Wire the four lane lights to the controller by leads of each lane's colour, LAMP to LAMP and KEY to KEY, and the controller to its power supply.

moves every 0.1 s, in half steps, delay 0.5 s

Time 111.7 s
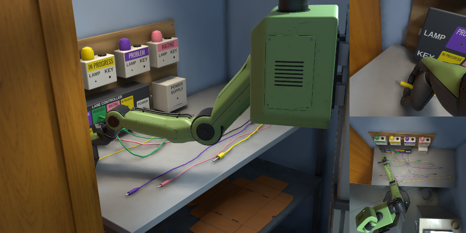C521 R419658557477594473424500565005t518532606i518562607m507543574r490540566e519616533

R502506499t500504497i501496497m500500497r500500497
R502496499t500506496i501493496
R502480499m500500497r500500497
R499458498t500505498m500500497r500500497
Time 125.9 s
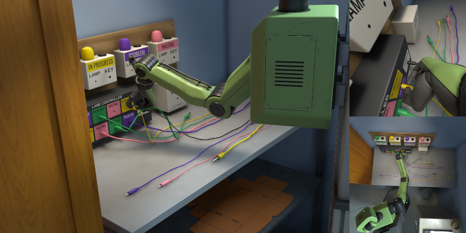C521 R453632621432572509559548565000t517535607i519555609m507545562r490543556e533609567

R484500516
hold
hold
hold
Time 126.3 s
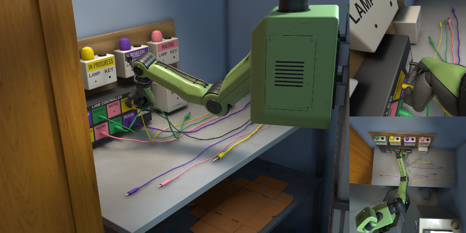C521 R452631622433574507559547565000t515536606i519556609m507545562r490543556e531607568

hold
hold
Rt509523485i506477480
Rt505512493i503486491
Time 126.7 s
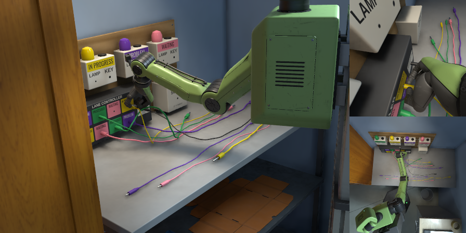C521 R451631623433574507559547565000t513536606i519556609m507545562r490543556e529606568

Rt499500500i500499500
Rt499499500i500501500
Rt500497500i500503500
Rt501496500i500505500
Rt501492501i499509499m500499503r500499502
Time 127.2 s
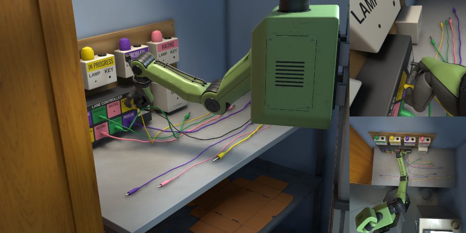C521 R451631623433574507559547565000t514536606i518556609m507545562r490543556e529606568

R498500501t503492502i499509499m500499506r500499505
Rt504496501i499507499r500497506
Rt504502500i500501500m499500506r500498506
Ri500499500m499500506r500499505
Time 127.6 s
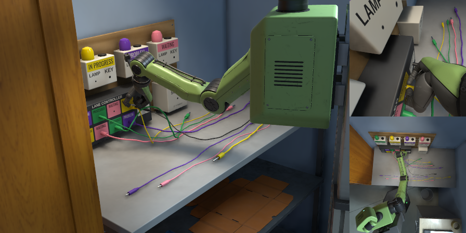C521 R450631624433574507559548565002t513534606i518557609m507545562r490543556e529606568

Ri500498500
Rt501502499m500499503
R505500493499502498500i500499500r500500501
R514502483497504497500m500500501
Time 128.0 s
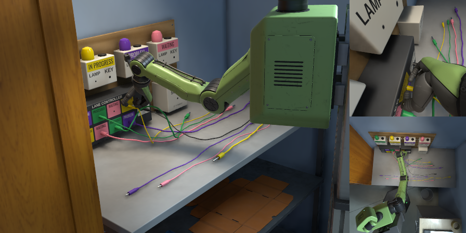C521 R450631624433574507559548565013t515526607i518566608m507544567r490541560e529605568

R522502474496506495500m500500501
R527502470493508495500
R521502475495508497500t500499501
R510500487
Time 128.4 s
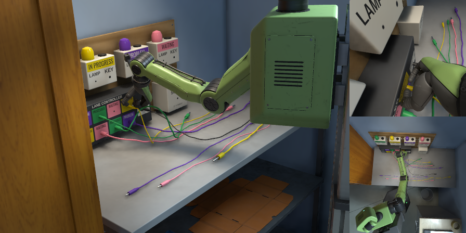C521 R450631624433574507559548565009t517530607i518565608m506544573r490540565e529605568

hold
hold
hold
hold
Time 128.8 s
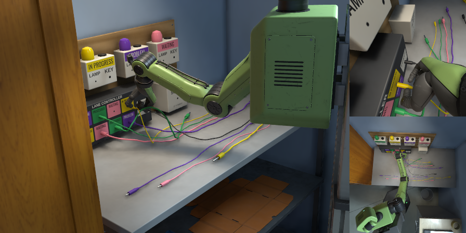C521 R454632619435576507563548561008t518531606i518565608m506543574r490540566e531608567

hold
hold
hold
Rt500505500i501495500
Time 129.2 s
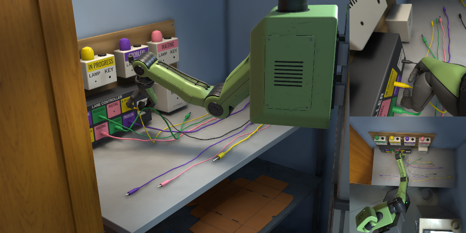C521 R456632618436576508564548560009t518530607i518565608m506543574r490540566e532609567

hold
Ri501495500
Ri500495500
Ri500495500
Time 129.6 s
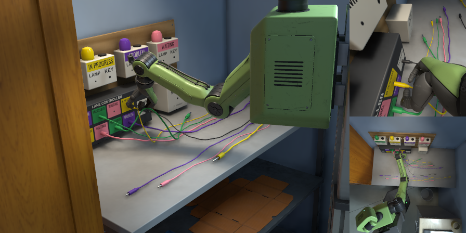C521 R456632618436576507564548560009t518530607i518565608m506543574r490540566e532609567

Rt500501500i500495500
Rt500502500i501494500
Rt500503499i501495499
Rt500501498i500497498
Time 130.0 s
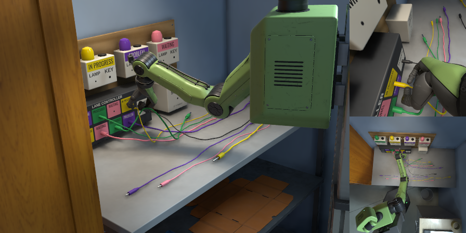C521 R456632618436576507564548560002t518535607i519560608m506543574r490540566e532609567

Rt501509495i502491494m500500498r500501498
Rt502516490i503485489m500500497r500500497
Rt502519489i503482488
Rt502519488i501482487m500500497r500500497
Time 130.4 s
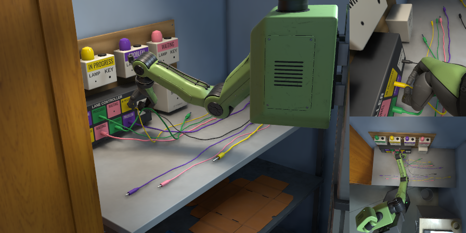C521 R456632618436576507564548560000t518536607i519554609m506543574r490540566e532609567

Rm500500497r500500497
Rt504518489i504483488m500500497
Rt503513492i503487491m500500497r500501497
Rt502509495i502491494m500500497
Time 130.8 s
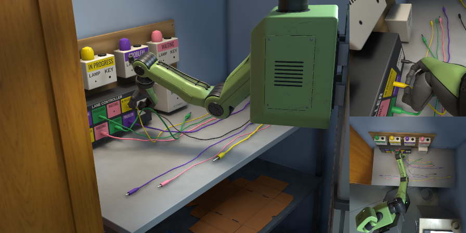C521 R456632618436576507564548560000t517536606i521554608m506543572r490540564e532609566

Rm500500497r500501497
R498500501m500500497r500501497
R494500505m500500497
R491498508t502511494i502489493m500501498
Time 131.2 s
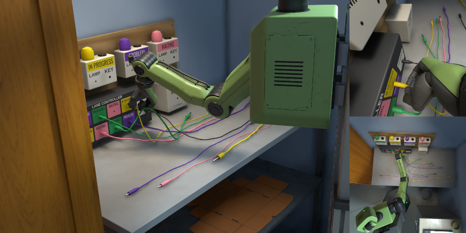C521 R456632618436576508564548560000t516537607i519553608m506543569r490540560e532609567

R486498512t503513493i503487492r500501499
R485498513t503515492i503485491m500501499
R485498513t503516490i503484489m500501499
Rt504518489i504482488
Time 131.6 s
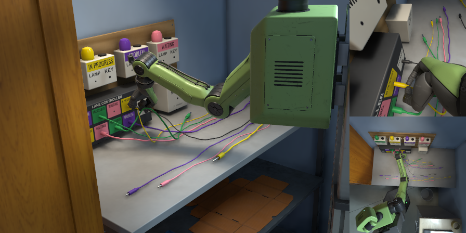C521 R456632618436576507564548560000t516536606i519553608m506544565r490542557e532609567

R489498509500500500500t504519488i504482487
hold
hold
hold
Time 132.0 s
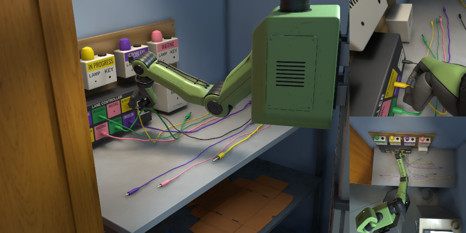C521 R456632618436577507564548559000t516537606i519553608m506544563r490543556e531608567

hold
hold
R494498502t504517489
R499500498t503510494i502491493m500500502r500499503
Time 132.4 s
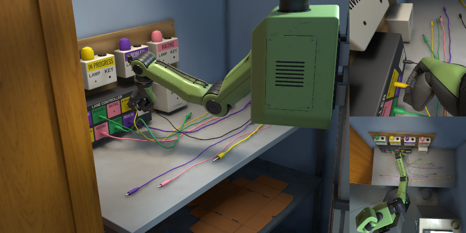C521 R455632619436577507565548559000t516537606i519554608m506545563r490543556e530608567

Rt502498499i500505498m500499507r500499506
R502496499t501490501i498513499m500499510r500498509
R510486497502500499500t501488502i498514500m500500507r500498507
R525478495503500497500t500489502i498511500m500500505r500499505
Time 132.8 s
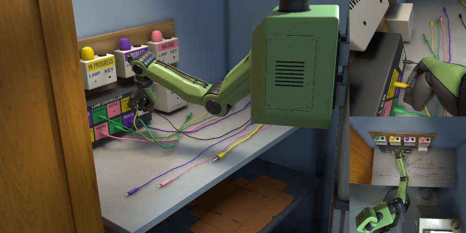C521 R455632619436577507565548559000t516537606i519554608m506545563r490543556e530608567

R535474492505502496500t500496499i499503500m500499503
R539474488t500500499m500499502
R534478485503502497500
R528484487503502497500
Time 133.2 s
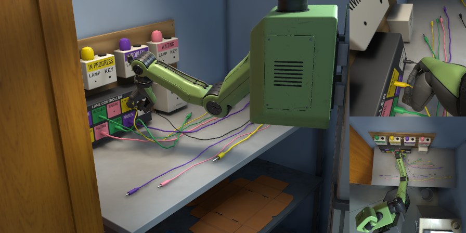C521 R455631618436576507564548560004t517533606i518561607m506544570r490541563e531608567

R515490493
R505496496
hold
hold
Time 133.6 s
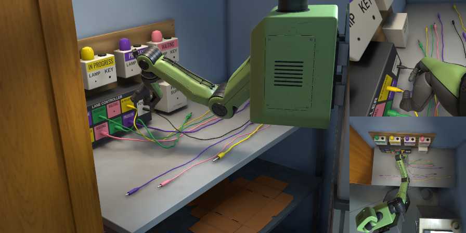C521 R461626617437577510566545560014t517526607i517568607m506543574r490540566e535610568

R512506480506490500500
R526512457511480501500
R541518437515470503500
R548518423518464503500
R555524410518458503500
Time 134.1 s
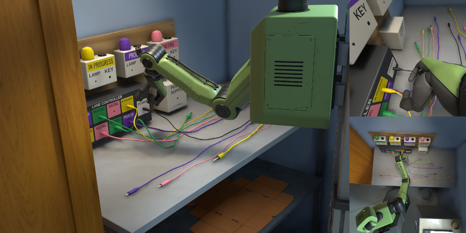C521 R465624615438578512567544560013t517527607i517567607m506543574r490541566e537611568

R561526402518452503500
R561524399519450505500
R558520401515452506500
R553518408512458505500
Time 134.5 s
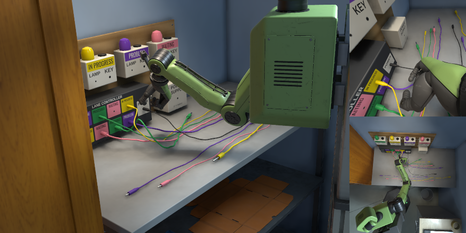C521 R469626609437577510560541568013t517527607i517567607m506543574r490541566e547617565

R547518419509462505500
R537514435508468506500
R529510450504476505500
R517506470501488502500
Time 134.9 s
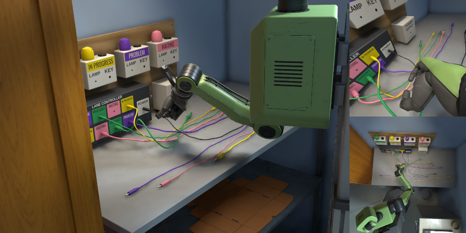C521 R481631590433575500534531589013t517527607i517567607m506543574r490541566e571626558

hold
hold
hold
hold
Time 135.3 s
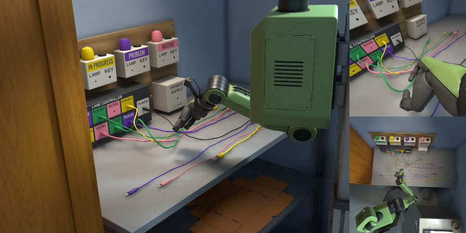C521 R493634570432572485502522598013t517527607i517567607m506543574r490541566e593625551

hold
hold
hold
hold
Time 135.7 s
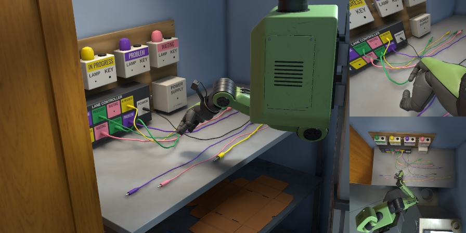C521 R495635566433572482496521598013t517527607i517567607m506543574r490541566e598625550

B500500504
B500500518
B500500537
R497500500 B500500553
R496500498 B500500561
R499500498501498502500 B500500561
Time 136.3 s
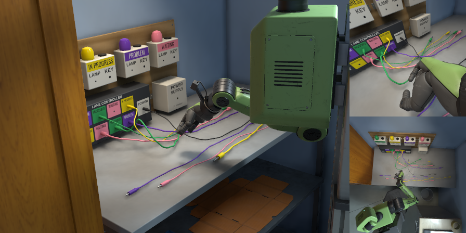C521 R495635566433572482497521598013t517527607i517567607m506543574r490541566e597625550

B500500554
R500500500500500500500 B500500540
R500500500 B500500522
hold
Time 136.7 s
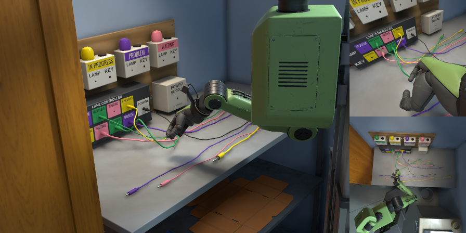C521 R485635557435572474485522597013t517527607i517567607m506543574r490541566e590625551

R504500502
hold
hold
hold
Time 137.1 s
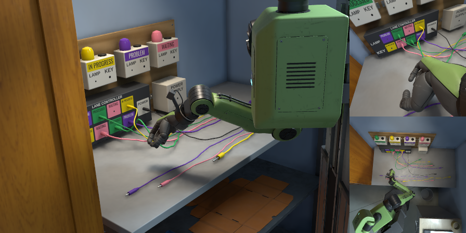C521 R474635543439571465471521593013t517527607i517567607m506543574r490541566e578625553

R502502499502498499500
R514512488507486499500
R528522477515472496500
R540530469520464496500
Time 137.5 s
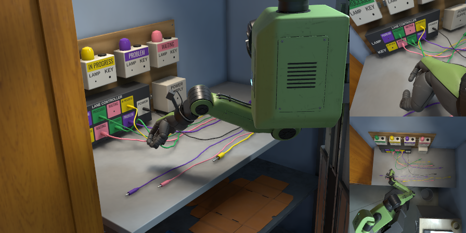C521 R474635543439571465471521593013t517527607i517567607m506543574r490541566e577624554

R544534466523458496500
R546536464523458496500
R544534466522460498500
R538530471517466499500
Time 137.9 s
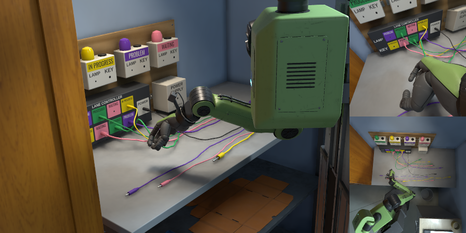C521 R476637542443573463465518592013t517527607i517567607m506543574r490541566e579624554

R530524477513474500500
R517514486507486499500
hold
hold
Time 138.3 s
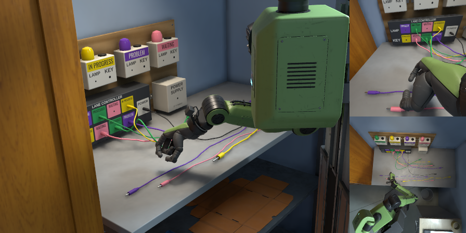C521 R484643536455580461442507581013t517527607i517567607m506543574r490541566e591620552

R500500500500500500500
R499500498t500501500
R491502489t500505499i501496499m500500499r500500499
R480506480502500499500t500502500i500498500m500500501r500499500
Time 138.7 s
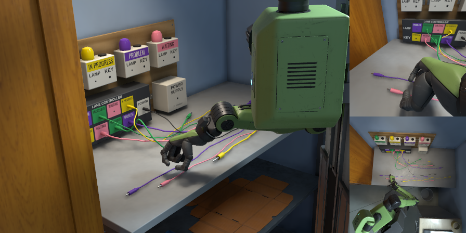C521 R491648531462584462428499569013t517527607i517567607m506543574r490541566e599618549

R474508472t500506498i501494498m500500499r500500499
R474510469500498497500t500499500i500500501m500500501r500500501
R483522480t500503499i500496499m500500499r500500499
R494534492t500497501i500502501m500500501r500500501
R502534499498500501500
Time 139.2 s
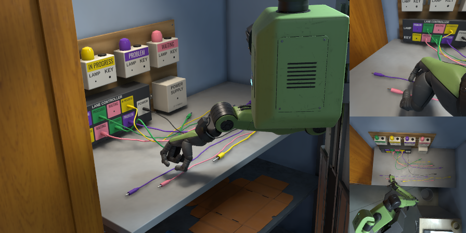C521 R490648531462585462428499569013t517527607i517567607m506543574r490541566e599619546

R503526500
R500518500
R499514498
R500508500500500500500
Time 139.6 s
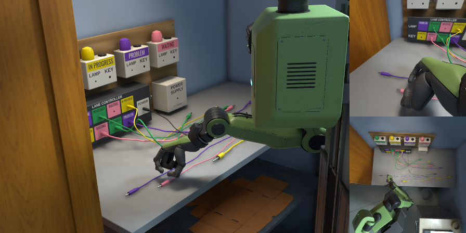C521 R486650525464585462427500569007t517531606i518563607m506543574r490540566e594626533

hold
hold
hold
hold
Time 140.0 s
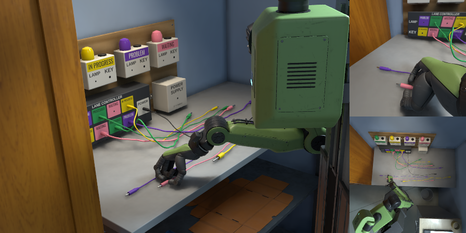C521 R485657525464585461427500568010t517529606i518565607m506543574r490540566e595626531

R500504500t500504500i500496500
R500506500t500505500
R500506500i500495500
Ri500496500
Ri500496501
Rt499501501i500496501
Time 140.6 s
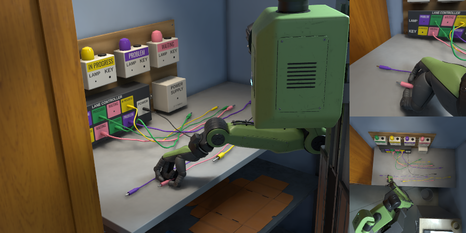C521 R485658525464585461427500568010t518529606i518565607m506543574r490540566e595626531

Rt499502501i500496501
Rt499503500i500498500
Rt499501499i500498499r500500499
R500504500t500505497i501495497m500500497r500500497
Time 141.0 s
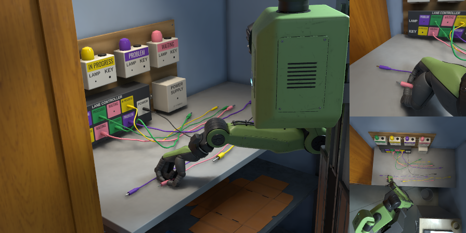C521 R485658525464585461427500568002t519534606i518560607m506543574r490540566e595625531

R500494500t500507496i501492496
R500480500m500500497r500500497
R499458498i501494497m500500497r500500497
R497444503500502500500t500504499i501497499m500500497
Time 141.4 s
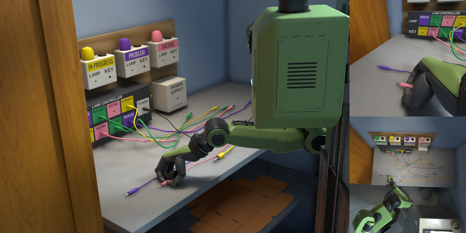C521 R485658525464585461427500568001t518534607i518557608m506543574r490540566e595626531

R491444521497512497500t500503499m500500497r500500497
R484452543494524492500m500500497r500501497
R473464570491538489500m500500497
R465470589491550489500i500497498
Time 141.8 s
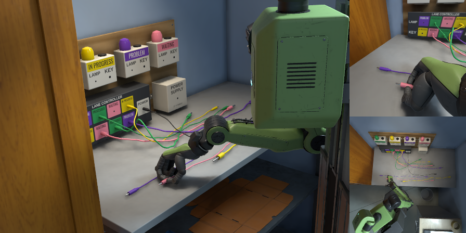C521 R485656525464585461427500568000t518535606i519556607m507543571r490540563e595626532

R463472602492558491500m500501498r500501499
R462470605492562494500t500504498i500496498m500501498r500501498
R462470605493566498500t501505497i501495497
R463470602493566498500t500506497i501494497m500501498r500501498
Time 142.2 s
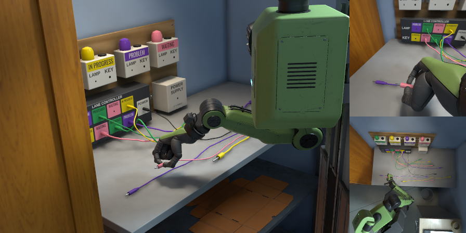C521 R483645531462585463436505577000t518535606i519556608m507543568r490541559e589626539

R464470598493566501500
R465472595493564504500t500507496i501493496
R468474589492562506500
R473476583494558508500t501508496
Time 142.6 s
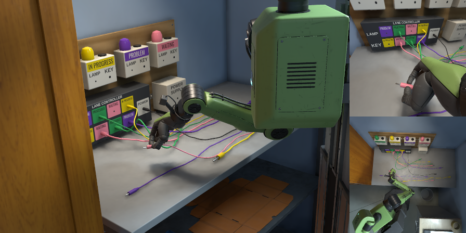C521 R475639552454585476474513596000t518535606i519556608m507544565r490542557e572625555

R478478573495552509500
R480480564495546509500
R484484550496536508500
R487488537498526507500
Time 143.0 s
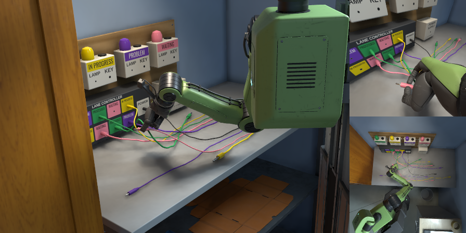C521 R467634570446584493515518597000t518535606i519556607m507545563r490543556e555621563

R494494521498516504500t500506497i501494497m500500499
Rt500504498i501496498
Rt500503499m500500501
Rr500500501
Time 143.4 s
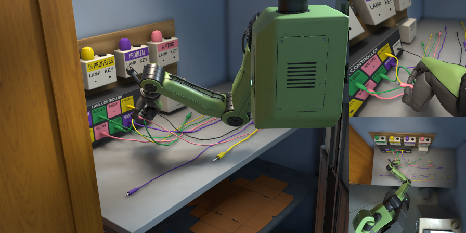C521 R461628588441580512552526582000t518535606i519556607m507545563r490543556e543617567

Ri500497499m500499502
R500500500r500499502
hold
R499500498
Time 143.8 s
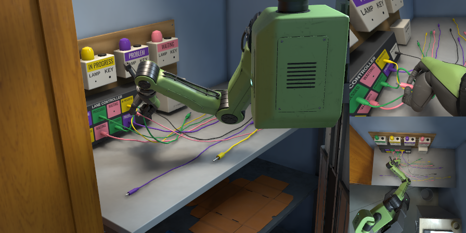C521 R460627592441579517559528576000t518535606i519556607m507545562r490543556e539615568

hold
hold
hold
R481506518496506498500
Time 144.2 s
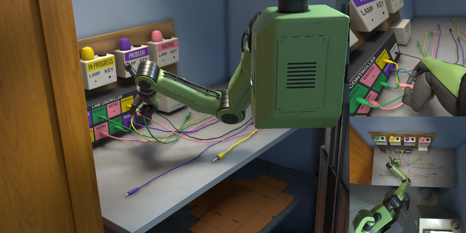C521 R460627592441579517559528576000t517535606i519556608m507544564r490542557e539615568

R464514535492512496500
R452518543491514495500
R454518541491512495500i501496498
R461512535491510495500t501504498
R473508527492508496500
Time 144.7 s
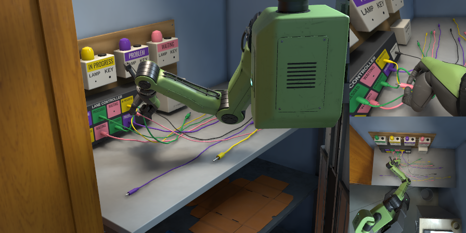C521 R460627592441579517559528576000t517535606i519556608m507544565r490542558e539615568

R484504516
hold
hold
hold
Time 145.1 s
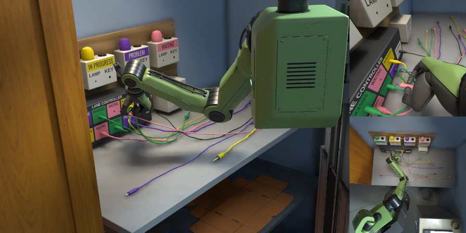C521 R451631600445582516566531568000t517535606i519556608m507544565r490542558e529612567

R500500500500502500500
hold
R500500500500500500500
hold
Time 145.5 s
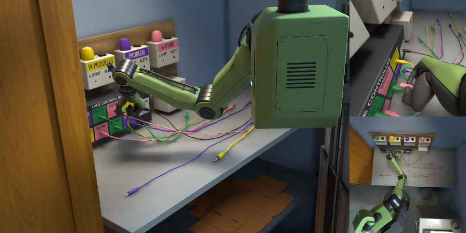C521 R447632604447583515569532565000t518535606i519556608m507544565r490542558e523610566

hold
hold
R491500508498502501500
R483502514500502503500
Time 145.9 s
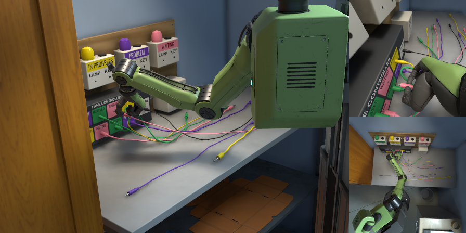C521 R447632604447583515569533564000t518535606i519556608m507544565r490542558e523610566

R483500514500502503500
R488500510
R489500509500500503500
R492500506
